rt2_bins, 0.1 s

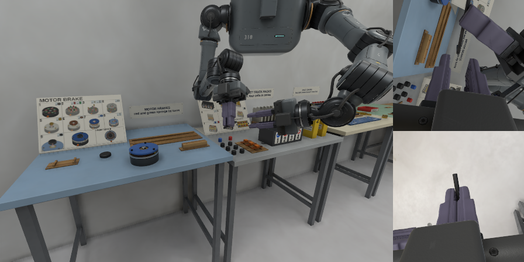R 486 -134 1088, 49 4 -87, -40 -88 -27, 5. L 466 -60 1094, -40 -88 -26, -11 -23 97, 23. Base. Camera 1048 -125 1238, -93 -18 -31, -19 98 0

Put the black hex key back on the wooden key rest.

0 128 122 128 128 129 127 255 128 128 128 128 128 128 194 128 128 128
